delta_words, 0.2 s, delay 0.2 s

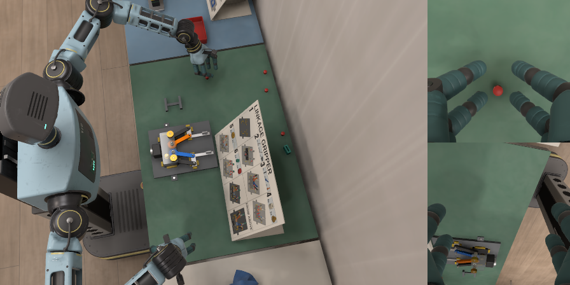R -146 1181 116, -9 96 25, -94 0 -35, 103, tips 19 -60 131, 19 59 131, -19 60 131, -19 -60 131. L -38 1302 834, 39 90 -18, -43 0 -90, 24, tips 19 20 131, 19 -20 131, -19 -20 131, -19 20 131. Base. Camera 1371, -1 93 37, 100 2 0

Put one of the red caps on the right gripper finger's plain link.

R right 0 open 1t500500500i500501500m500501500r500500500 L left 1 down 31 away 2 tipleft 1i500500500m500500500r500500500 B500500500
